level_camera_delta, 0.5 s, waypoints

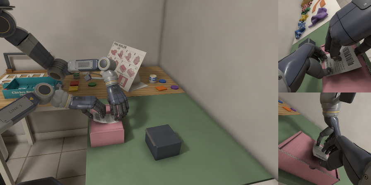R -165 450 645, 42 90 15, 87 -44 21, 24, tips 16 27 124, 21 66 125, 4 66 125, -12 67 121, -27 68 109. L -92 462 665, 1 100 -1, -49 1 87, 31, tips 16 -24 124, 21 -69 125, 4 -70 125, -13 -70 122, -27 -72 109. Base. Camera 554, 2 45 89, 100 -4 0

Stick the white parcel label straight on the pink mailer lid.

R488500496500500501501t500500500i500500500m500499500r500500500l500500500 L499510500500500501497t499496500i500500500m500499501l500500500 B501500500
